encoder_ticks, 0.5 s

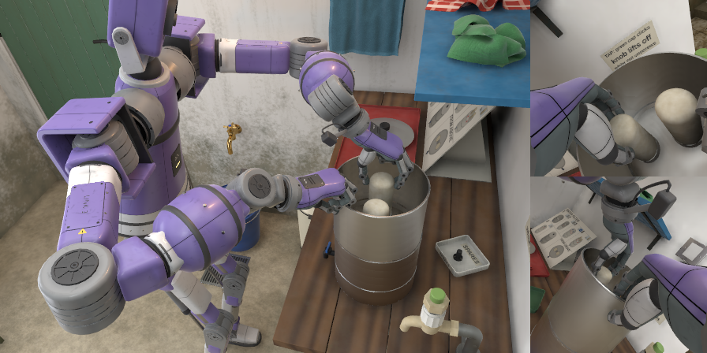R joints 110 70 -101 132 -139 33 -126, 461 -122 295, 34 25 -91, 73 53 42, 10, tips 15 35 125, 23 61 125, 6 58 126, -10 40 66. L joints 97 18 -76 96 46 -93 74, 538 -19 276, 1 0 -100, -100 -4 -1, 48, tips 15 -15 124, 24 -79 125, 6 -79 125, -10 -40 66. Torso joints 504. Base. Camera 538 -721 921, -26 70 -66, 96 25 -12
3299,2845,895,3552,461,2424,613,10,15,35,125,23,61,125,6,58,126,-10,40,66,3148,2248,1180,3136,2572,995,2889,48,15,-15,124,24,-79,125,6,-79,125,-10,-40,66,504,0,0,2048

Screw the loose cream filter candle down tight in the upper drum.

3298,2844,895,3550,461,2423,613,1,15,37,124,23,52,125,6,54,125,-10,40,65,3121,2340,1231,3098,2811,1260,2287,31,16,-33,121,23,-70,124,6,-70,123,-10,-40,63,504,0,0,2048
